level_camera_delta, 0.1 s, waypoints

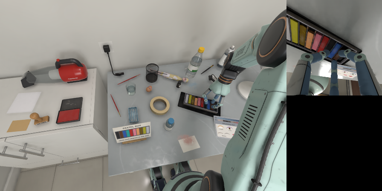R 386 602 355, -7 96 -27, 94 -2 -34, 27, tips 0 -22 146, 18 11 146, -19 11 146. Base. Head -10 56. Camera 635, 0 83 56, 100 0 0

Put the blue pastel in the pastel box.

R510480490499500500516t500494500i509504501m494503500 B500500500 E498500
